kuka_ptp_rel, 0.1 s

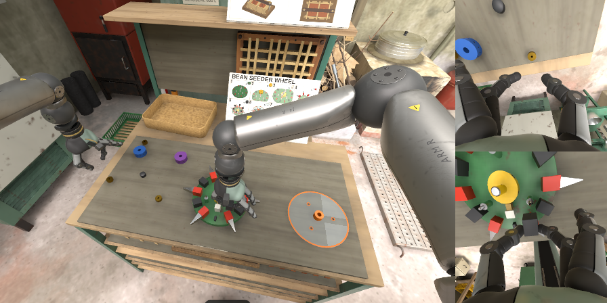R joints 96 8 -116 100 -65 1 -78, 455 -5 113, 0 -1 -100, -20 -98 1, 18, tips 0 -19 144, 23 77 146, 0 17 146, -23 85 142. L joints 92 46 -112 53 -74 12 73, 615 496 140, 1 1 -100, -90 44 0, 35, tips 0 27 145, 23 -103 129, 0 -25 147, -23 -99 133. Torso joints 839. Base. Head 0 48. Camera 135 3 734, 67 0 -75, 0 -100 0

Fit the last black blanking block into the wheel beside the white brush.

R: PTP_REL {A1 -1.08, A2 -2.32, A3 0.07, A4 -1.44, A5 0.02, A6 -0.47, A7 1.02}
R: GRIP(3.1)
L: GRIP(35.0)
